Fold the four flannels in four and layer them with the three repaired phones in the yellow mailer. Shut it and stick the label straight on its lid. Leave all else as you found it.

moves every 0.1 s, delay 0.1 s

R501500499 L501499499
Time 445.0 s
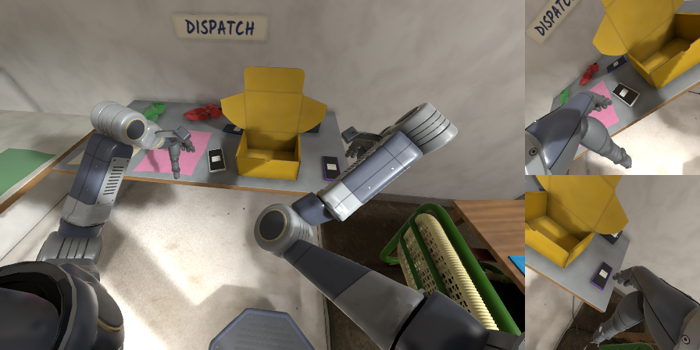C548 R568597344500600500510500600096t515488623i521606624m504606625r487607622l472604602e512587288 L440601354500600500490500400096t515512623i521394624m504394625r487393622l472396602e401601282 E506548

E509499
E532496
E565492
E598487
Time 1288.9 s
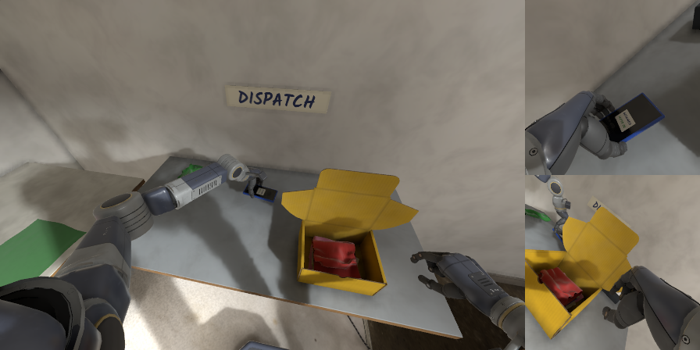C543 R598620295490588546481453586014t514527624i515568625m506543574r490540566l479539560e558636228 L492647388510599497462501407062t515491624i521414625m503414626r488415622l472418609e423589310 E510542

L477482472
L479482467e469496481
L484484465e473496482
L490486465e478498483
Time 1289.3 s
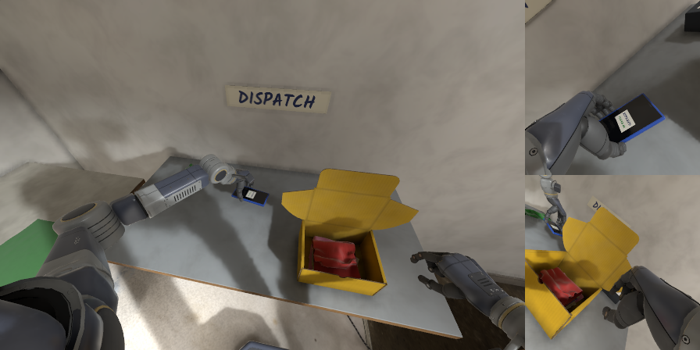C543 R598620295490588546481453586014t514527624i515568625m506543574r490540566l479539560e558636228 L483640376510599498463502407062t514492624i521414625m504414625r488415622l472418609e410589302 E510542

L496487464500499501500e483500485
L501488463500498501500t501473496e487500487
L506489461499498500500e491501490
L510489460e494503492
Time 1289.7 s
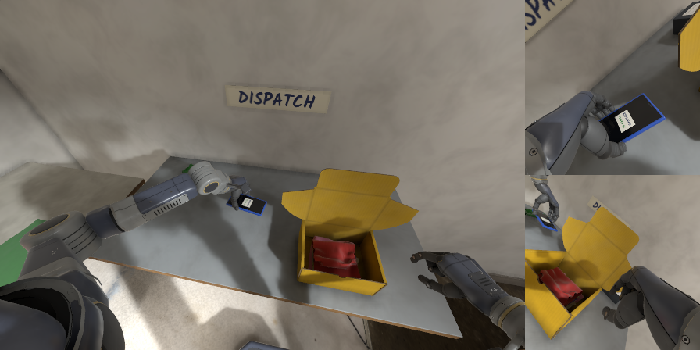C542 R598620295490588546481453586014t514527624i515568625m506543574r490540566l479539560e558636228 L482634358509600498465502406062t514492624i521414625m504414625r488415622l472418609e401589294 E510542

L513490461499499500500e498503496
L515491463500498500500e502503500
L518493467e506503505
L520495472499499500500e511504510
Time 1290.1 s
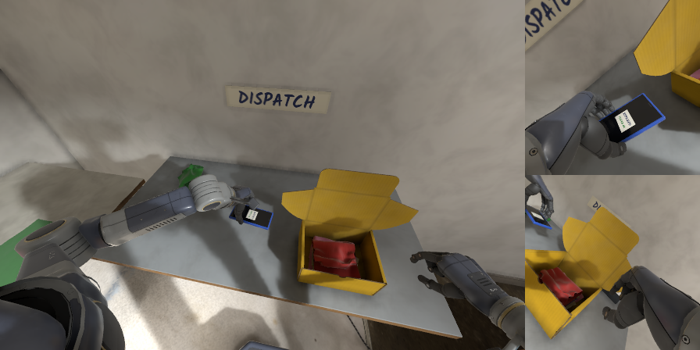C542 R598621295490588546481453586014t514527624i515568625m506543574r490540566l479539560e558636228 L489630343510600499467502406062t514492624i521414625m504414625r488415622l472418609e401590293 E510542

L522497477499498500500e516504514
L525497480500498500500t502472496e521505516
L529498481500498500500e526505519
L532498482500498500500e531504522
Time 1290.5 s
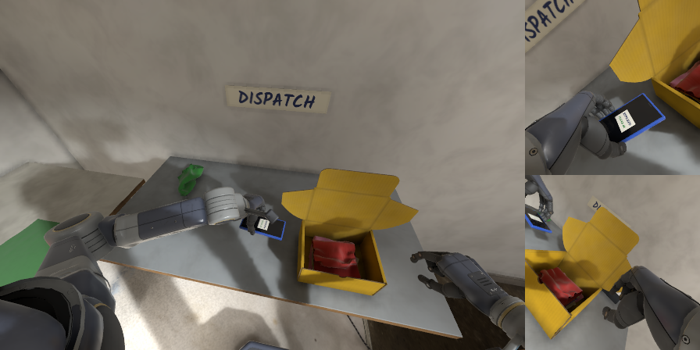C542 R598621295490588546481453586014t514527624i515568625m506543574r490540566l479539560e558636228 L500630334509600498470501405062t515492624i521414625m504415625r488415622l472418609e410593300 E510542

L535498483500498500500e536505522
L537498484500498500500e540502522
L538499485500498500500
L538499488500498500500
